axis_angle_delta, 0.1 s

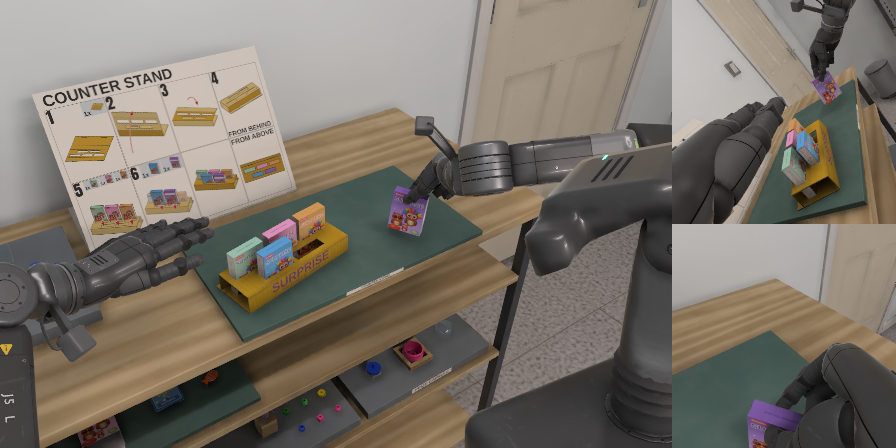R 615 -80 118, 44 39 -81, 69 -72 3, 3, tips 15 35 124, 15 63 125, 7 44 64, -9 41 58, -21 41 52. L 496 357 149, 23 -43 -87, -41 77 -48, 30, tips 55 -104 75, 27 -143 97, 4 -153 102, -17 -142 101, -39 -121 88. Base. Camera -110 377 697, 73 -32 -60, -40 -92 0

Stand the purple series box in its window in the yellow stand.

right position: 0.0 2.5 0.3; rotation: 0.06 -0.18 0.98 10.2; gripper: 0.0; thumb: 0.1 1.1 -0.4; index: 0.2 -1.1 -0.3; middle: 0.0 0.1 -0.2; ring: -0.1 0.1 -0.1; little: 0.0 0.0 0.0
left position: 0.0 0.0 0.0; gripper: 3.0; index: 0.0 0.0 0.0; middle: 0.0 0.0 0.0; ring: -0.1 -0.3 -0.4; little: -0.1 -0.2 -0.3
base: 0.0 0.0 0.0
